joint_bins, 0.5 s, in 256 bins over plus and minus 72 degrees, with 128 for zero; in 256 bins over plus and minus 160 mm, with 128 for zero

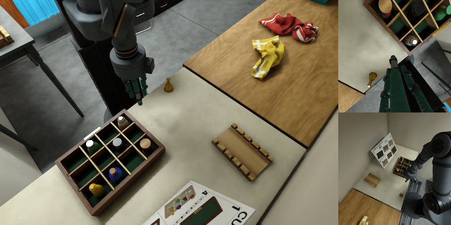R joints -45 86 33 141 -3 7 -50, 358 -54 109, 1 -1 -100, 14 -99 1, 39. Torso joints 811. Base. Camera 780 -207 672, -45 30 -84, 59 80 -3

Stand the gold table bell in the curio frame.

98 124 126 142 137 113 159 79 128 128 128 128
